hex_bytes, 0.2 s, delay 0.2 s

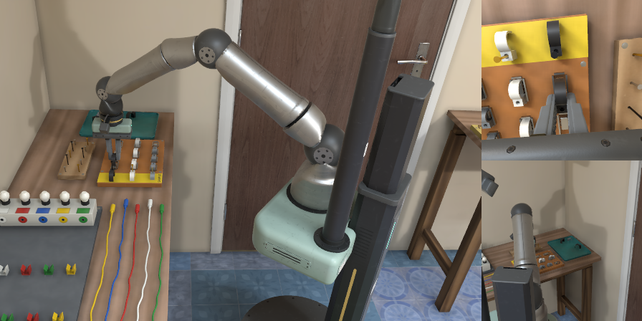R -328 817 1275, 0 100 0, -100 0 -9, 13. Base. Camera 866, 4 53 85, 100 -8 0

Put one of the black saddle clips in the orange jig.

805801829800800800F07800800800
